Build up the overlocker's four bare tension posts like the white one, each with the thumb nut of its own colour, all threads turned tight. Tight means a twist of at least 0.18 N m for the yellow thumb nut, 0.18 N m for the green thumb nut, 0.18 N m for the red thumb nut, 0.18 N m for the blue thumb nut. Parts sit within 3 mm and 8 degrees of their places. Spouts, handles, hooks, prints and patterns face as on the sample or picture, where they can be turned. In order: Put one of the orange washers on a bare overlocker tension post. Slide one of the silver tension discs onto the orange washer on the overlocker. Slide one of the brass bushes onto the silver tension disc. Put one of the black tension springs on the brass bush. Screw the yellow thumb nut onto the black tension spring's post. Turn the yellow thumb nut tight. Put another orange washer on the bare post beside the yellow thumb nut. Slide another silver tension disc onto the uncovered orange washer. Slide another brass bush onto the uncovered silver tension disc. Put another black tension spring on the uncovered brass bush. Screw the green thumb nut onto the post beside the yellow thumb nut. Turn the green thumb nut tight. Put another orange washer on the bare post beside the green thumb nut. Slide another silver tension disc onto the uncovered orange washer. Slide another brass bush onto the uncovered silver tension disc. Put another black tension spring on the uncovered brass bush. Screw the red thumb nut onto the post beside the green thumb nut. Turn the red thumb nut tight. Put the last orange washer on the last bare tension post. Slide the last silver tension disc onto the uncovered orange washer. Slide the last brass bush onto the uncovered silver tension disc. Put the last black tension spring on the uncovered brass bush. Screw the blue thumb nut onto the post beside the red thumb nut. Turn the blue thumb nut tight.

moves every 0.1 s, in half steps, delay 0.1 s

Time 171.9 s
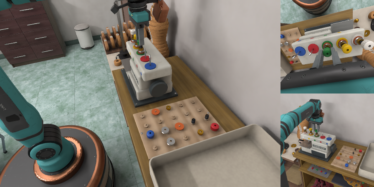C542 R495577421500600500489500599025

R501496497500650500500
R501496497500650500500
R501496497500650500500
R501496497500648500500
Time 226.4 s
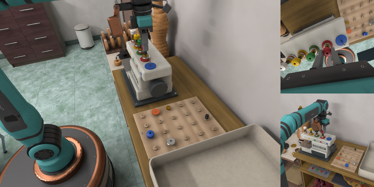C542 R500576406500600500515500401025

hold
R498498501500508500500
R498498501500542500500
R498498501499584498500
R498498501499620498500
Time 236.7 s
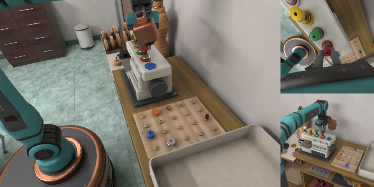C542 R500577406500600500596500471024

R498496501500632500500
R498496501500598500500
R498496501500560500510
R498496501500530500500
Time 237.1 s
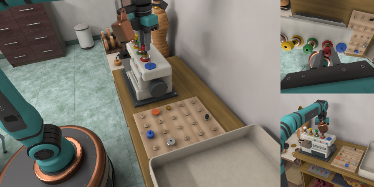C542 R500577406500600500555500417024

hold
R497498499500504500500
R497498499500494500500
R497498499500478500500
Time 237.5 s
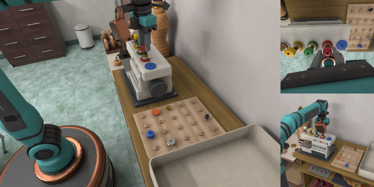C542 R500576407500600500548500412034

R497500499500448500500
R497500499500410500500
R497500499500378500500
R498498501500360500500
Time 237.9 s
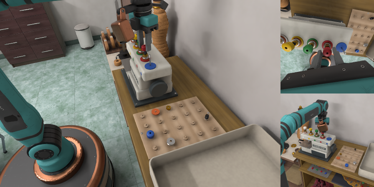C542 R500577406500600500573500432034

R498498501500354500500
R498498501500352500500
R497498499500352500500
R497496499500352500500
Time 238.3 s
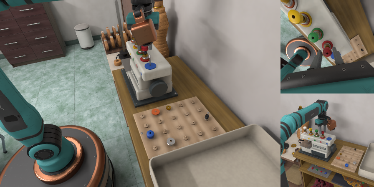C542 R500577407500600500600500506034

R497496499500352500500
R497498499502352499500
R498498501502352499500
R498498501502352499500
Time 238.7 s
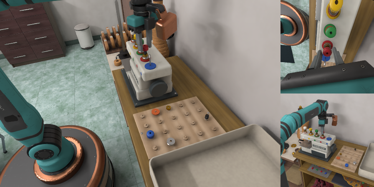C542 R500577406499600500563501577034

R498498501500350500500
R497498499500350500500
R497498499500352500500
R497498499502352499500
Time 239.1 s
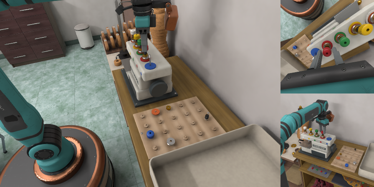C542 R500577407500600499485501599034

R497498499502352499500
R497498499502352499500
R497498499500352500500
R500496500500352500500
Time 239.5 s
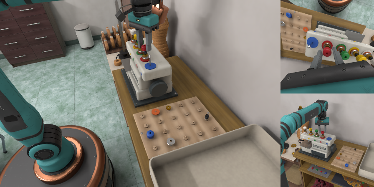C542 R500577407500600500418500557034

R500496500500350500500
R500498500500350500500
R497498499500352500500
R497498499500352500500
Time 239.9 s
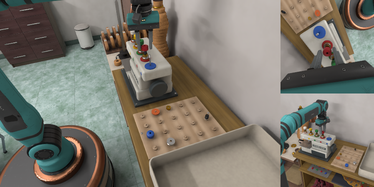C542 R500577407500600500403500477034

R497498499500352500500
R498498501500352500500
R498498501498352501500
R498498501498352501500
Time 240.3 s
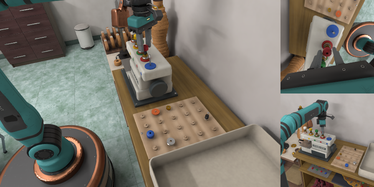C542 R500577407500600500451501413034

R497498499498376501500
R497498499500420500500
R497498499500460500500
hold
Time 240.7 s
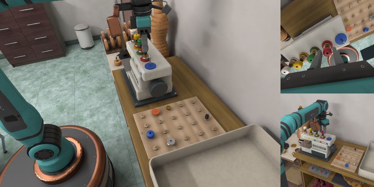C542 R500577406500600500511500401034

hold
hold
hold
R498496501500500500466
hold
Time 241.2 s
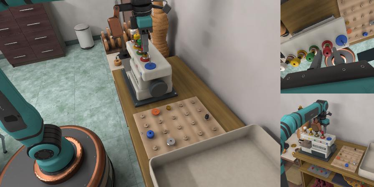C542 R500577406500600500515500401034

hold
hold
R498498501500508500500
R498498501500544500500
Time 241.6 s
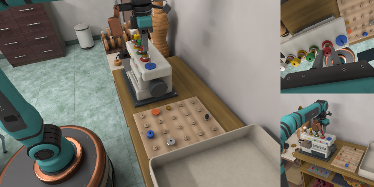C542 R500577406500600500514500401025

R498498501500586500500
R498498501500620500500
R498498501500638500500
R497498499500644500500
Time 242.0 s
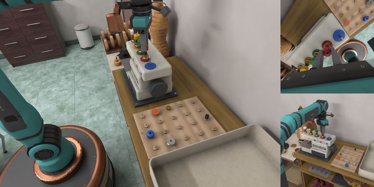C542 R500577407500600500460500408025

R497498499500648500500
R497498499500650500500
R497498499500650500500
R497498499500650500500
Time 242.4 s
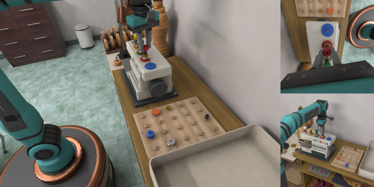C542 R500577407500600500405500468025

R497498499500650500500
R497498499500650500500
R497498499500650500500
R497498499500650500500
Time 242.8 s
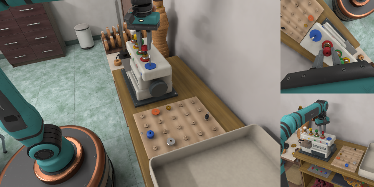C542 R500577407500600500412500548025

R497496499500652500500
R497496499500652500500
R497496499500650500500
R497496499500650500500
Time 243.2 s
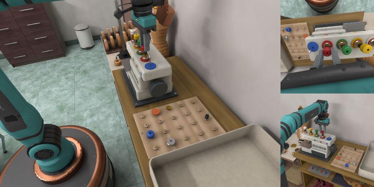C542 R500577406500600500478500597025

R497496499500650500500
R497496499500650500500
R498496501500650500500
R498496501500650500500
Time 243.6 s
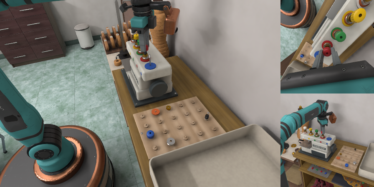C542 R500577406500600500557500582025

R498496501500650500500
R498496501500650500500
R498496501500650500500
R498496501500652500500
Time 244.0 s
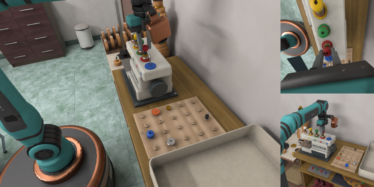C542 R500577406500600500599500512025

R498496501500652500500
R498496501500650500500
R498496501500644500500
R498496501500616500500
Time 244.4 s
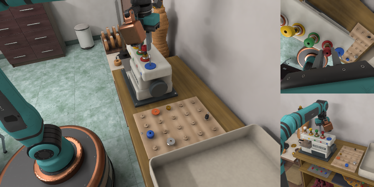C542 R500577406500600500576500435025

R498496501500580500510
R498496501500544500509
hold
hold
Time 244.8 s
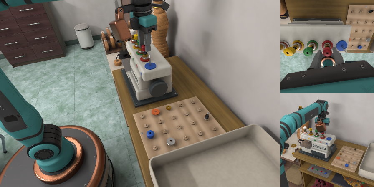C542 R500577407500600500548500413035

R497498499500500500500
R497498499500486500500
R497500499500466500500
R497500499500432500500
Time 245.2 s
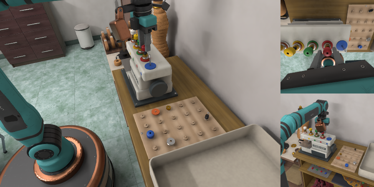C542 R500577407500600500554500416034

R497500499500402500500
R497498499500380500500
R498498501500370500500
R498498501500366500500
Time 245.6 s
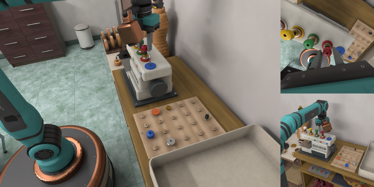C542 R500577406500600500592500460034

R498498501500366500500
R497498499500366500500
R497496499500366500500
R497498499502364499500
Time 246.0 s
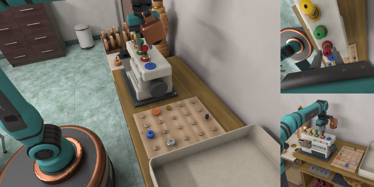C542 R500577407499600500594501533034

R497498499502364499500
R497498499502364499500
R498498501499366498500
R498498501499366498500
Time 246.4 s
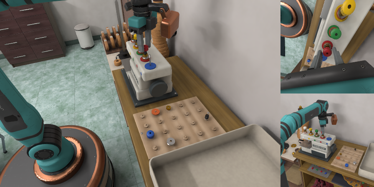C542 R500577406500600500546500589034

R498498501500366500500
R497496499500366500500
R497496499500366500500
R497498499502366499500
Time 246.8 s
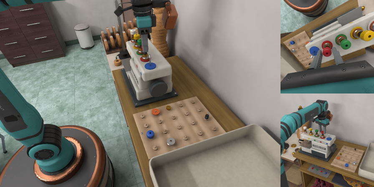C542 R500577407500600499473501596034

R497498499500372500500
R499498498500406500500
R500498500500446500500
hold
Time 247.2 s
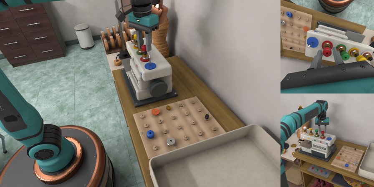C542 R500577406500600499425501566034

R498498501
hold
hold
R497498499500500500494
hold
